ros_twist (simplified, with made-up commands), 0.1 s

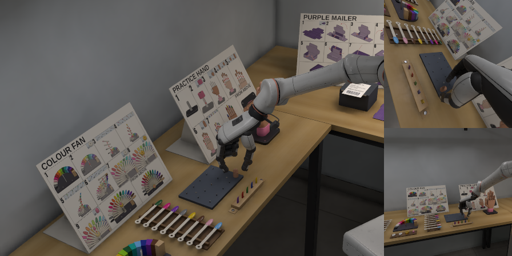R 546 337 52, -1 0 -100, 47 88 0, 24, tips 21 35 176, 21 98 179, 9 62 97, -14 58 87, -31 57 78. Base. Camera -857 1221 1200, 76 -40 -51, -49 -87 -6

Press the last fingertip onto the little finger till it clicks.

twist: {linear: {x: -0.003, y: 0.001, z: 0.012}, angular: {x: -0.01, y: 0.00, z: -0.82}}
gripper: {position: 0.023}
thumb: {thumb_x: 0.000, thumb_y: 0.000, thumb_z: 0.000}
index: {index_x: 0.000, index_y: 0.000, index_z: 0.000}
middle: {middle_x: 0.000, middle_y: 0.000, middle_z: 0.000}
ring: {ring_x: 0.000, ring_y: 0.002, ring_z: 0.009}
little: {little_x: 0.000, little_y: 0.000, little_z: 0.000}
cmd_vel: {linear: {x: 0.000, y: 0.000}, angular: {z: 0.00}}
